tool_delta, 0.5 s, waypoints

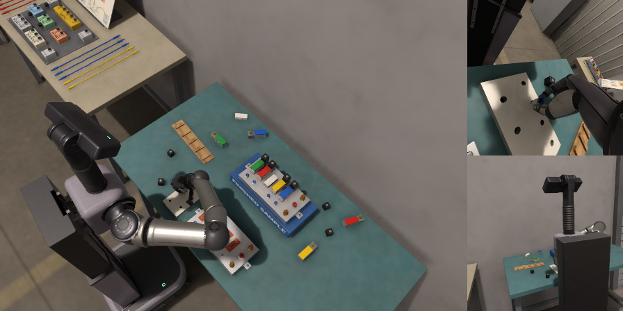R -174 1416 662, 0 100 0, -90 0 44, 3, tips 13 29 104, 14 51 105, 5 37 56, -8 34 50. Base. Camera 2323, 3 86 51, 100 -4 0

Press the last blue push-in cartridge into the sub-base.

R572368475500500507497t501511496i501489496m500500497r500501498 B500500500
